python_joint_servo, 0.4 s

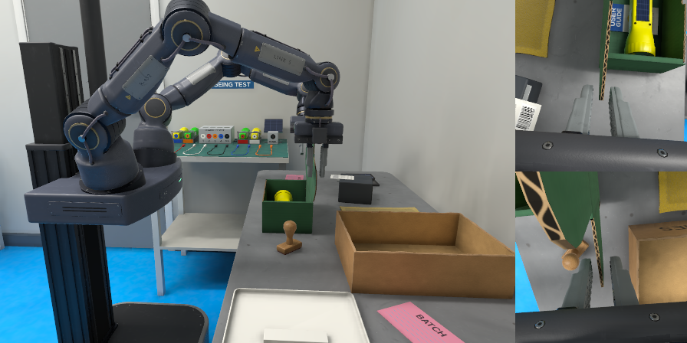R joints 1 49 15 67 -33 72 -68, 592 -170 187, -1 0 -100, 100 0 -1, 18. L joints 18 50 23 68 -8 66 -89, 590 171 175, -1 -50 -87, -100 0 1, 17. Torso joints 491. Camera 507 -1002 395, -7 97 -24, 100 7 0
right.servo_j([0.009, 0.856, 0.257, 1.167, -0.571, 1.262, -1.188])
right.gripper.move(0.018)
left.servo_j([0.316, 0.867, 0.404, 1.187, -0.142, 1.146, -1.551])
left.gripper.move(0.017)
torso.move(0.491)

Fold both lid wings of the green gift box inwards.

right.servo_j([0.012, 0.861, 0.255, 1.177, -0.575, 1.242, -1.185])
right.gripper.move(0.008)
left.servo_j([0.314, 0.876, 0.401, 1.194, -0.143, 1.128, -1.545])
left.gripper.move(0.007)
